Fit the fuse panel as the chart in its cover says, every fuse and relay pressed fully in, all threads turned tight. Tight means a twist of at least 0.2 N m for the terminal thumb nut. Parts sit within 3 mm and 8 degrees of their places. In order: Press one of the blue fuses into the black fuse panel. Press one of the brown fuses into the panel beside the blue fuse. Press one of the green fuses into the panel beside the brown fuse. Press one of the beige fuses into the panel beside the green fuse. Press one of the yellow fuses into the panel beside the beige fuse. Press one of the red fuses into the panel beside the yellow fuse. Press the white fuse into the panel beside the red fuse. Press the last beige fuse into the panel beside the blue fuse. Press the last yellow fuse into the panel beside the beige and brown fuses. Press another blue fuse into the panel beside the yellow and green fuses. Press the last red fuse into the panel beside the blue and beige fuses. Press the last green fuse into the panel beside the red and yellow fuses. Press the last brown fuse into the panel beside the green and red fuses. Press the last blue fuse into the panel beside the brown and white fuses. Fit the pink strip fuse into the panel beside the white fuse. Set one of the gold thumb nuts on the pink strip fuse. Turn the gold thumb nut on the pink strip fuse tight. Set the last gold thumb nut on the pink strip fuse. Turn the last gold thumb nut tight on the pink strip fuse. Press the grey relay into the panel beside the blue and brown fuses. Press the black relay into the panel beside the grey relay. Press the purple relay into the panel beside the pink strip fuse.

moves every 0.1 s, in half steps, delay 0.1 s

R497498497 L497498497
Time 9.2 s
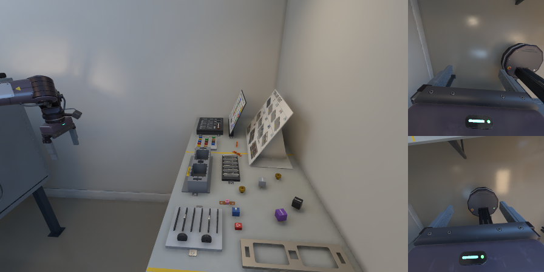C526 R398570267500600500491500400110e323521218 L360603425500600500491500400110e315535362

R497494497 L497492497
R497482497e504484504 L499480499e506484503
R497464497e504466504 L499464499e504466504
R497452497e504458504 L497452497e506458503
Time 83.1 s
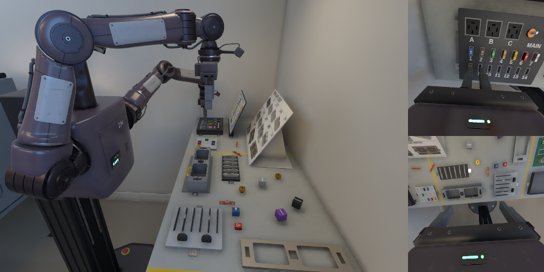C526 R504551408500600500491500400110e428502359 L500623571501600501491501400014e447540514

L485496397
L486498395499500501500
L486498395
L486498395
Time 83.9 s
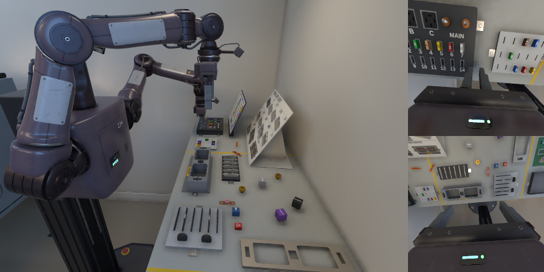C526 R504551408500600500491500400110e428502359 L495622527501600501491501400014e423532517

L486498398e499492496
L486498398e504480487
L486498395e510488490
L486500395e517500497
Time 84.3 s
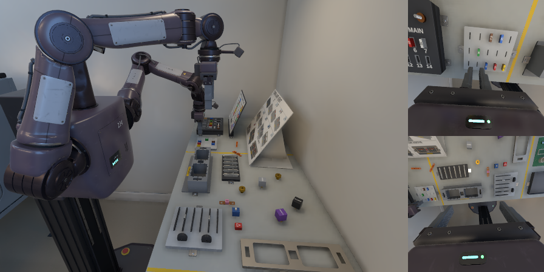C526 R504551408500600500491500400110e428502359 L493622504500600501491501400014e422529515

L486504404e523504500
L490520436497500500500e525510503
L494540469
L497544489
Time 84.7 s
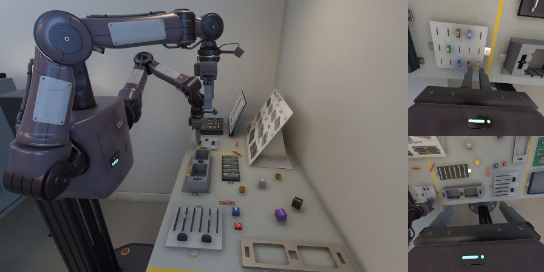C526 R504551408500600500491500400110e428502359 L491626487500600500491500400014e425530515

L499536496
L499520499500500500500
hold
hold
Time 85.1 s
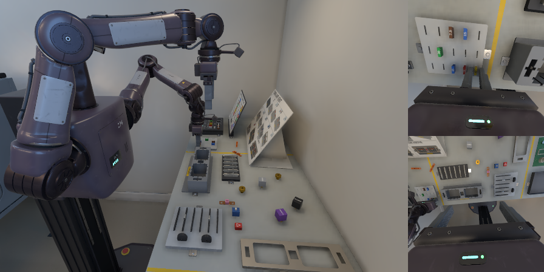C526 R504551408500600500491500400110e428502359 L491633487500600500492500400014e429533516

hold
hold
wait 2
L499498501
hold
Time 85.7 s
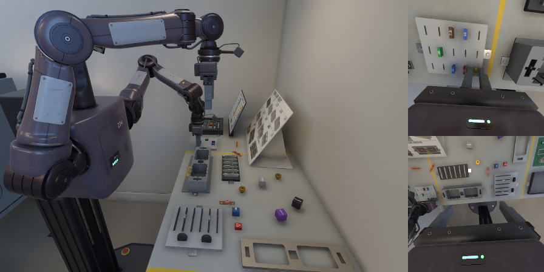C526 R504551408500600500491500400110e428502359 L491632487500600500491500400014e429533516

hold
hold
L497498497500500500486
hold
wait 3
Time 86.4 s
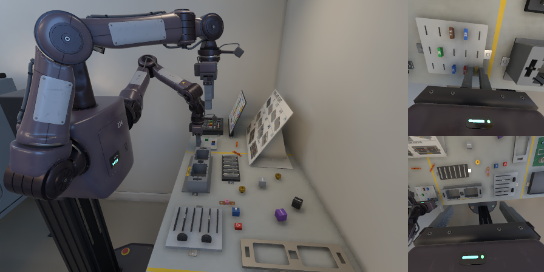C526 R504551408500600500491500400110e428502359 L491632487500600500491500400010e429533517

hold
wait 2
L499490499
L499472499
L499452507
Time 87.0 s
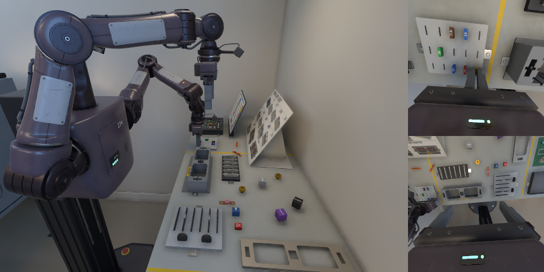C526 R504551408500600500491500400110e428502359 L491631487500600500491500400004e428532516

L498438521
L503446545
L508472576e484486493
L509494598e492492494
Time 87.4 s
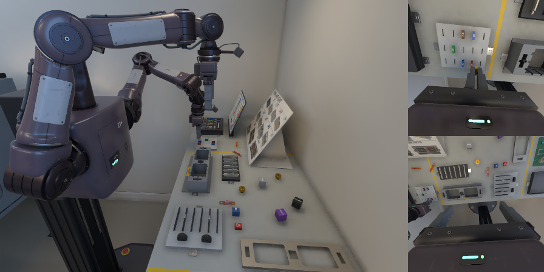C526 R504551408500600500491500400110e428502359 L491621492500600500491500400004e423529515

L509500603e500496497
L509498603
L509498600
L508498599
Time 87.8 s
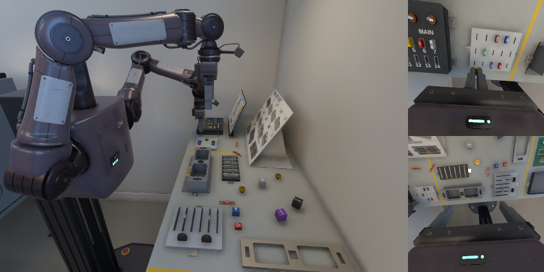C526 R504551408500600500491500400110e428502359 L494620515500600499491499400004e422528514

L509498600
L508498602
L509498600
L509498600e554508492
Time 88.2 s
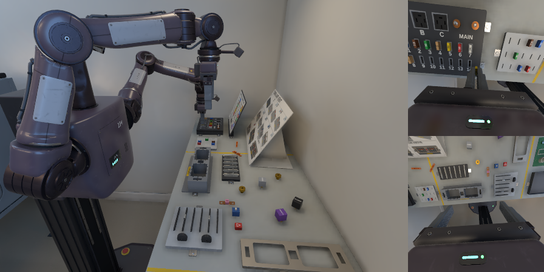C526 R504551408500600500491500400110e428502359 L497620540500600499491499400004e429530514

L509498600
L509496598
L508498593
L507506575
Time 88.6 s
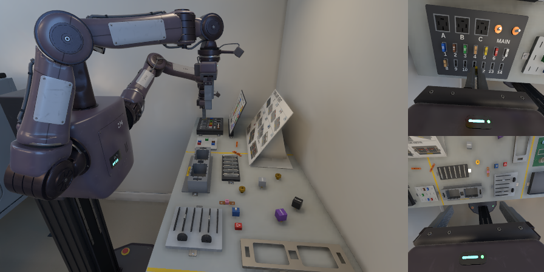C526 R504551408500600500491500400110e428502359 L499620560499600499491499400004e439532513

L504520544
L499520518
L496508504
hold
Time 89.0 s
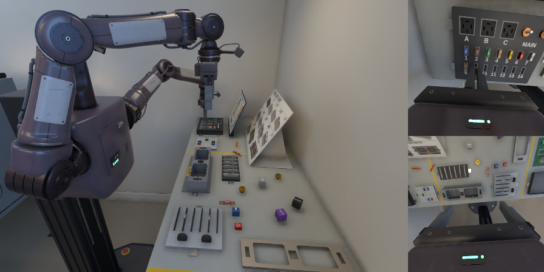C526 R504551408500600500491500400110e428502359 L500624571499600500491499400004e448538513

hold
hold
hold
hold
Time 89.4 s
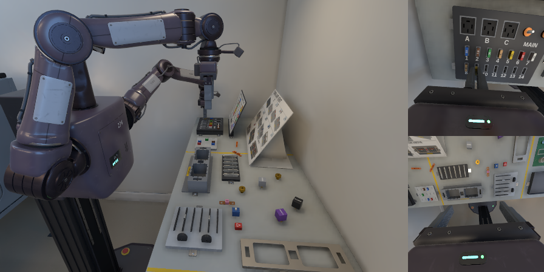C526 R504551408500600500491500400110e428502359 L500624571500600500491500400004e447539513

hold
hold
L497496494
L497496494
L496496496
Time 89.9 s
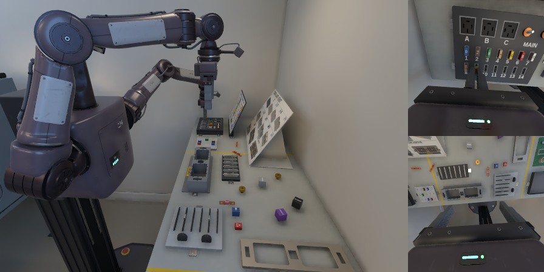C526 R504551408500600500491500400110e428502359 L500624571500600500491500400004e447538513

hold
hold
L497504497
L497508497
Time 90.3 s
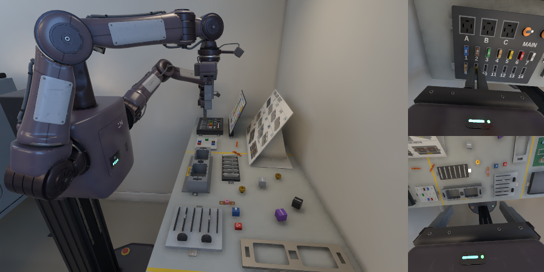C526 R504551408500600500491500400110e428502359 L500624571500600500491500400004e447538513

L497508497
L496508499
L496514499
L497520497
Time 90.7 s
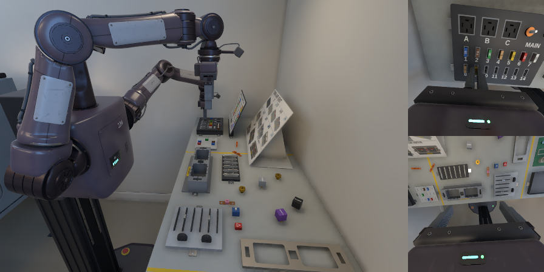C526 R504551408500600500491500400110e428502359 L500626571500600500491500400004e447539514

L497528497
L496534499
L496532499
hold
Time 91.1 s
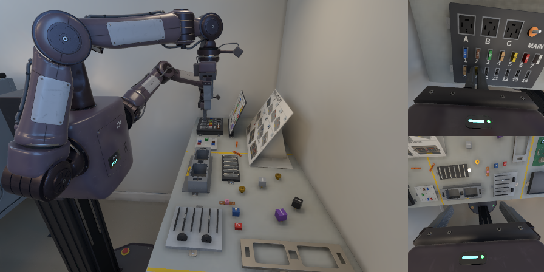C526 R503551407500600500491500400110e429502359 L500628571500600501492501400004e448541514

hold
L496514499500500500500
L496502499500500500510
L497498497500500500500
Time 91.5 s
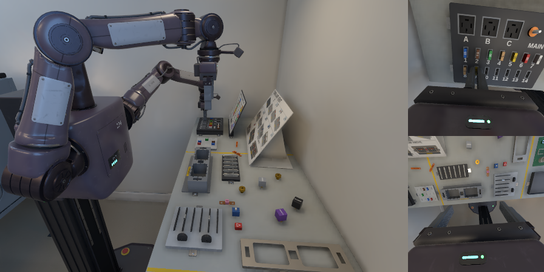C526 R504551408500600500491500400110e429502359 L500628571500600501492501400004e447540514

hold
hold
hold
hold
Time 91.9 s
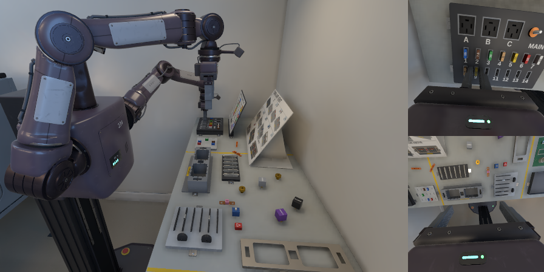C526 R504551408500600500491500400110e428502359 L500628571500600501491501400014e447540514

hold
hold
L496480496
L494464486
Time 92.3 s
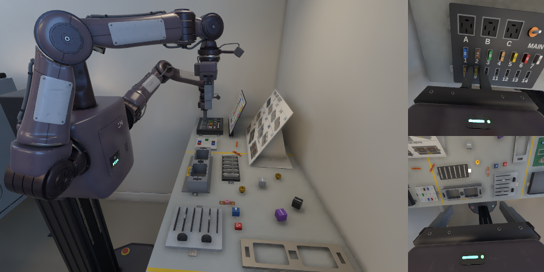C526 R504551408500600500491500400110e428502359 L500628571500600501492501400014e446540514

L492468452
L488482417
L485492397e441472505
L483496392e448478504
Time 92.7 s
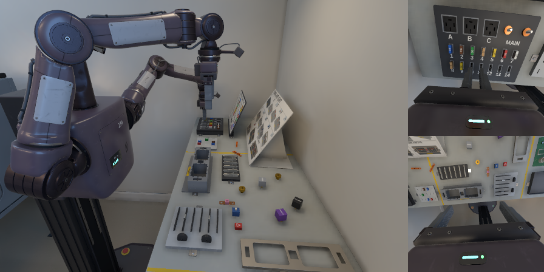C526 R504551408500600500491500400110e428502359 L499622559500600501491501400014e439534514

L485498394e455486503
L485500394e463494503
L485500391e470498504
L485498391497500500500e476498504
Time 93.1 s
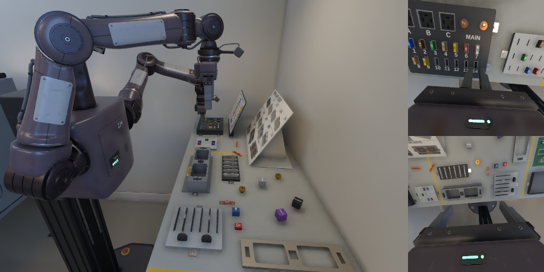C526 R504551408500600500491500400110e428502359 L496622536500600502492502400014e427530515

L483498392
L483500392
L486500392499502501500
L488502402
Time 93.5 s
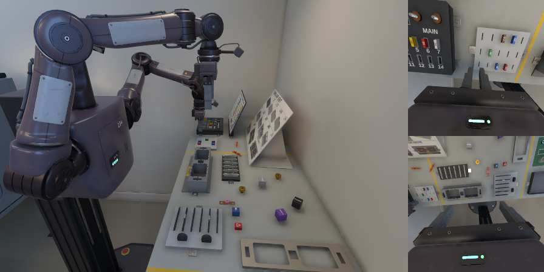C526 R504551408500600500491500400110e428502359 L493622512500600501491501400014e421530516

L489520432
L495540463
L496546484497500500500e518518507
L497538497
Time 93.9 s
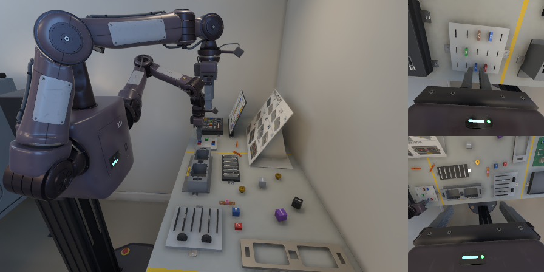C526 R504551408500600500491500400110e428502359 L492628499500600501491501400014e424533517

L497520500
L497504497
hold
hold
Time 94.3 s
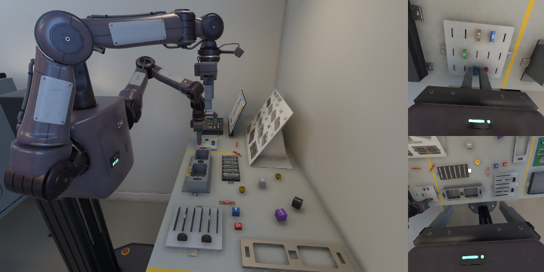C526 R504551408500600500491500400110e428502359 L492633499500600500491500400014e425535518

hold
hold
L499500501
hold
L500498500
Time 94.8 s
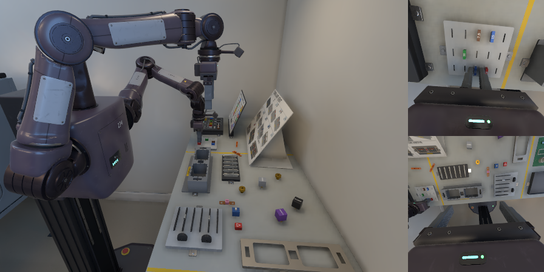C526 R504551408500600500491500400110e428502359 L492633500500600500491500400014e425535518

hold
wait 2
L496498499500500500486
hold
hold
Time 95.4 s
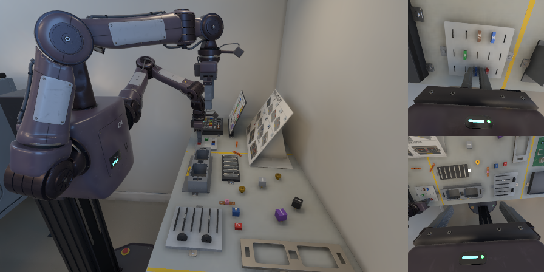C526 R504551408500600500491500400110e428502359 L492633500500600500491500400014e425535518

hold
hold
hold
L499488499
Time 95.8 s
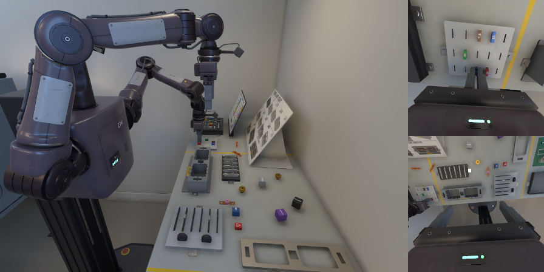C526 R504551408500600500491500400110e428502359 L492633500500600500491500400004e425535518

L499470499
L500452508
L500438525
L503448554
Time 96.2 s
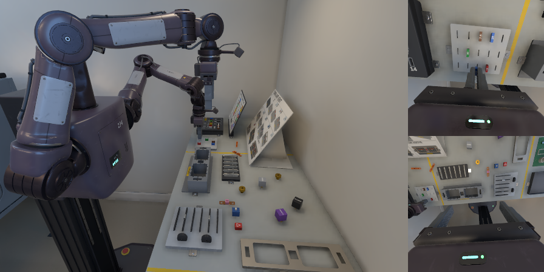C526 R504551408500600500491500400110e428502359 L492625501500600500491500400004e423533517

L507474583
L511494602e511492494
L512500606e520494494
L512498606e527498496
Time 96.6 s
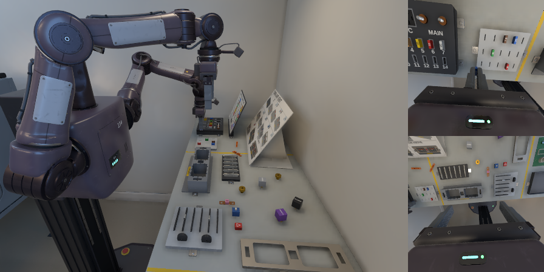C526 R504551408500600500491500400110e428502359 L495620520500600499491499400004e422529515

L511498605e533504496
L509498603e541506496
L509498603
L511498602
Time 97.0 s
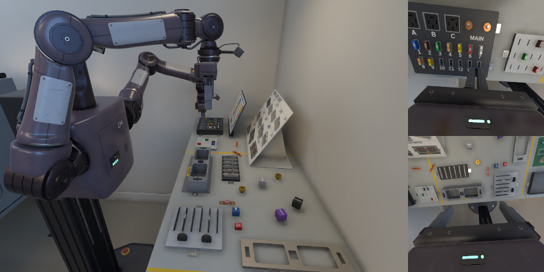C526 R504551408500600500491500400110e428502359 L497620544499600499491499400004e429530514

L511498599
L508506579
L503518548504498499500
L500520520
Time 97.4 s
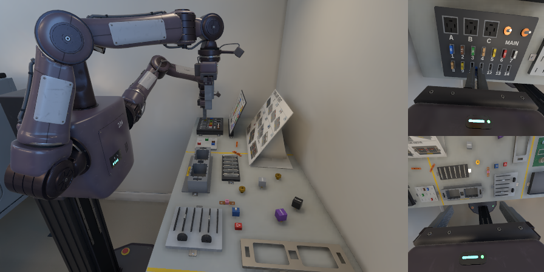C526 R504551408500600500491500400110e428502359 L500622563499600500491499400004e441534513

L499508504501500499500
hold
L497498497
hold
hold
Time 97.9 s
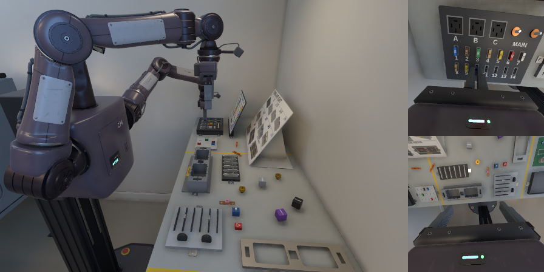C526 R504551408500600500491500400110e428501359 L500624565500600501491501400004e442536514

hold
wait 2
L496496496
hold
L496496496
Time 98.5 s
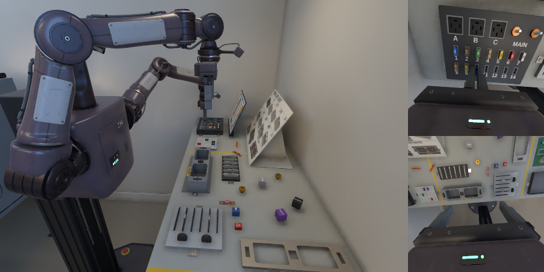C526 R504551408500600500491500400110e428502359 L500624565500600501491501400004e442536514

hold
hold
L497504497
L496508496
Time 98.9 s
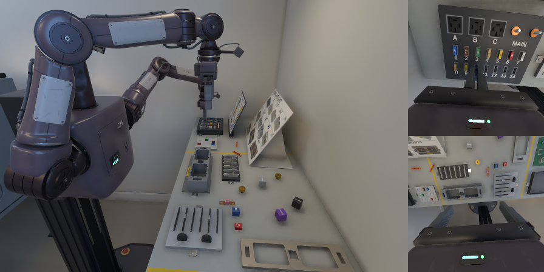C526 R504551408500600500491500400110e428502359 L500624565500600501491501400004e442536514

L496508496
L497508497
L497514497
L496520496
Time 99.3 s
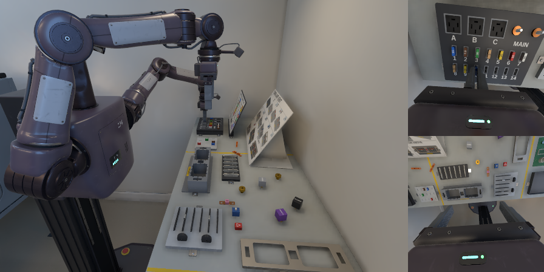C526 R504551408500600500491500400110e428502359 L500626565500600501491501400004e442537515

L494530497
L494538497
L494534497
hold
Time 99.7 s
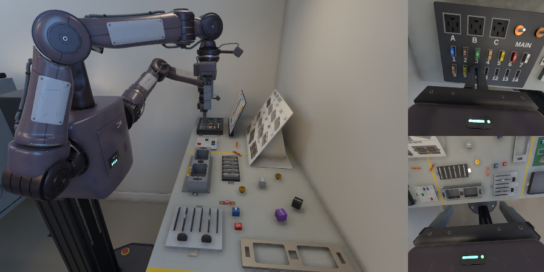C526 R503551408500600500491500400110e429502359 L500628565501600502491502400005e442538515

hold
L497514497
L497502497500500500510
L497498497
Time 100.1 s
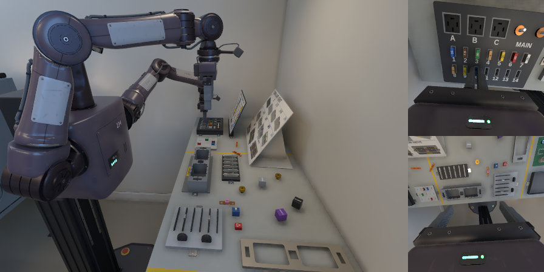C526 R504551408500600500491500400110e429502359 L500628565500600501491501400004e443538515

hold
hold
hold
hold
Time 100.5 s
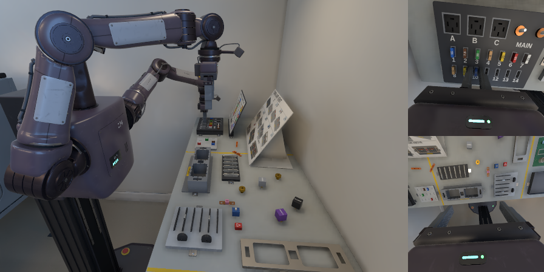C526 R504551408500600500491500400110e428502359 L500628565500600502491502400014e441538515

hold
hold
L496480496
L496464487
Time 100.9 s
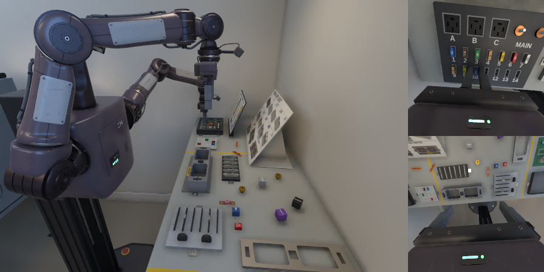C526 R504551408500600500491500400110e428502359 L500628565500600502491502400014e441538515

L493468453
L486482418e456476501
L485490400e449480503
L485496394e456488504
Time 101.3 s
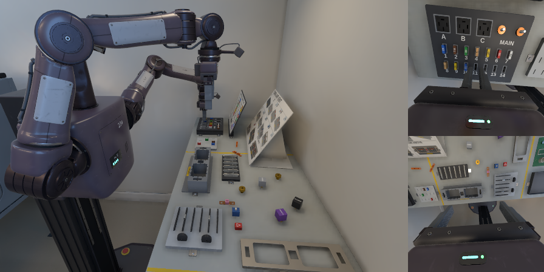C526 R504551408500600500491500400110e428501359 L499623555501600502491502400014e434533515

L483498392e463494503
L483500392497500500500e472496503
L485500391
L485498391
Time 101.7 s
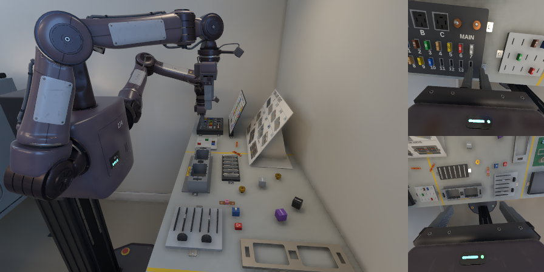C526 R504551408500600500491500400110e428502359 L496622532501600502491502400014e424530516

L483498392499500501500
L485498394
L485500394
L486504401e514504500
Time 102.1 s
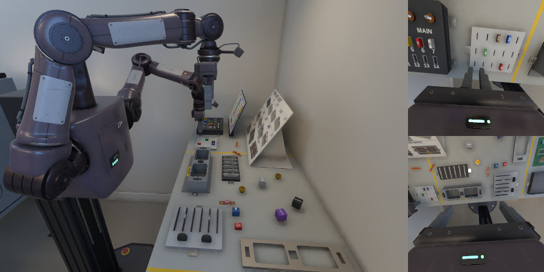C526 R504551408500600500491500400110e428502359 L493622509500600501492501400014e421531516

L489520429497500500500e517508503
L493538462
L497544486
L497540497
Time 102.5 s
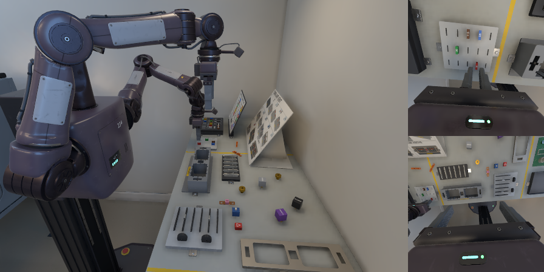C526 R504551408500600500491500400110e428502359 L491627493500600501492501400014e424533517

L497522500
hold
hold
hold
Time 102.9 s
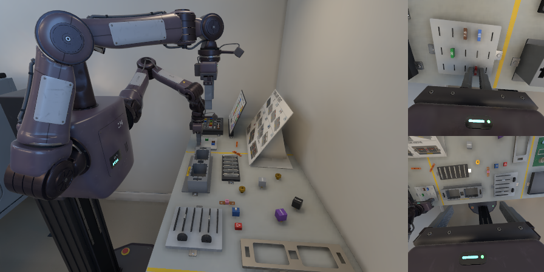C526 R504551408500600500491500400110e428502359 L491633493500600500492500400014e426536519

hold
hold
L500500500
hold
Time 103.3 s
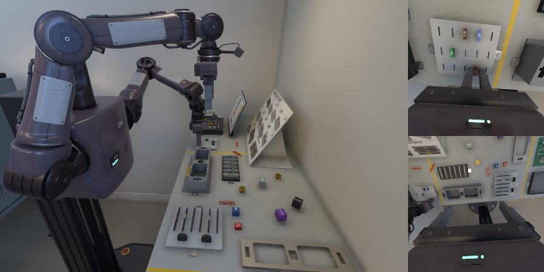C526 R504551408500600500491500400110e428502359 L491632493500600500492500400014e426536519

hold
L497498500
hold
hold
L499498499500500500486
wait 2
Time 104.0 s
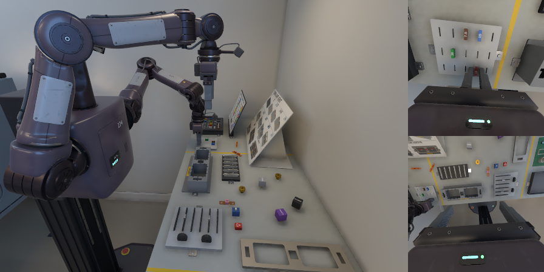C526 R504551408500600500491500400110e428502359 L491633493500600500492500400014e426536519

hold
hold
hold
hold
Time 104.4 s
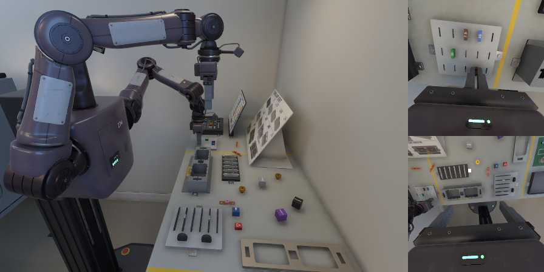C526 R504551408500600500491500400110e428502359 L491633493500600500492500400005e426536519

hold
L496488499
L496470499
L499452507
L503440525e483468483
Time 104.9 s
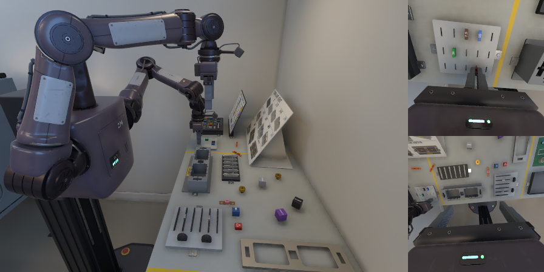C526 R504551408500600500491500400110e428502359 L491629494500600500491500400004e424534518

L505448554e483454472
L508474582e492466477
L511492602e503486492
L511498608e513498499
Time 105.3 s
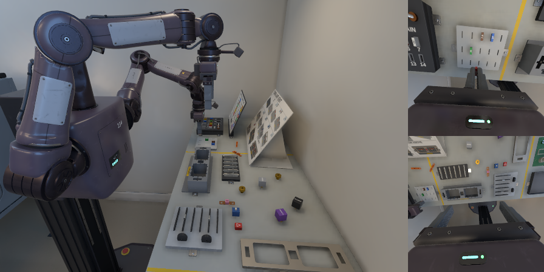C526 R504551408500600500491500400110e428502359 L493620508500600500491500400004e422527514

L509500606e520500497
L511498605
L511496605
L509498603
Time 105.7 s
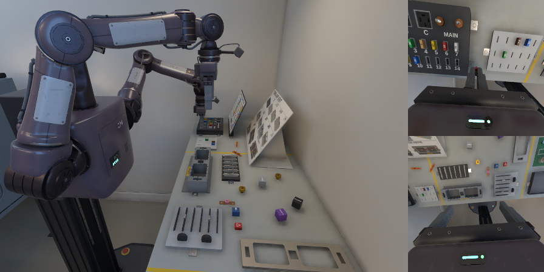C526 R504551408500600500491500400110e428502359 L496620529500600499492499400004e425527513

L511500602
L511498599
L508506579
L504520547
